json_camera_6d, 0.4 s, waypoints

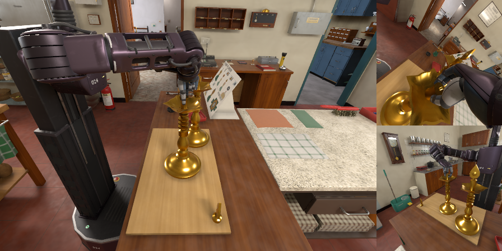R -15 -90 591, -4 82 57, 5 -57 82, 21, tips 11 21 104, 20 54 105, 5 55 105, -9 36 47, -18 35 43. Base. Camera 1395, 3 -83 -55
{"arm": {"position": [-0.015, -0.090, 0.591], "rotation": [-0.998, -0.058, 0.021, 0.050, -0.567, 0.822], "gripper": 0.021, "thumb": [0.011, 0.021, 0.104], "index": [0.020, 0.054, 0.105], "middle": [0.005, 0.055, 0.105], "ring": [-0.009, 0.036, 0.047], "little": [-0.018, 0.035, 0.043]}, "base": [0.000, 0.000, 0.000]}

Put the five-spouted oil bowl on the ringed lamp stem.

{"arm": {"position": [-0.016, -0.089, 0.592], "rotation": [-0.883, -0.287, 0.371, 0.468, -0.491, 0.735], "gripper": 0.006, "thumb": [0.016, 0.047, 0.095], "index": [0.019, 0.043, 0.101], "middle": [0.005, 0.042, 0.100], "ring": [-0.009, 0.036, 0.047], "little": [-0.018, 0.035, 0.043]}, "base": [0.000, 0.000, 0.000]}
